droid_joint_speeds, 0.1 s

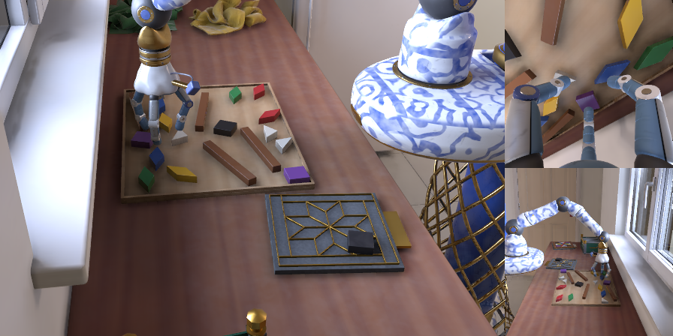R joints -8 58 -22 78 25 50 -38, 615 -48 61, -1 1 -100, 96 30 0, 64, tips 0 -40 147, 34 20 147, -35 20 147. Torso joints 565. Base. Camera 640 1050 667, -17 -82 -54, -98 18 3

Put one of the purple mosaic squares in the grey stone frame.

[0.20, 0.34, -0.04, -0.59, 0.03, 0.24, 0.22, 0.55, 0.000, 0.000, 0.000, 0.000, 0.000, 0.000, 0.000, 0.000, 0.000, 0.000, 0.000, 0.000, 0.00]
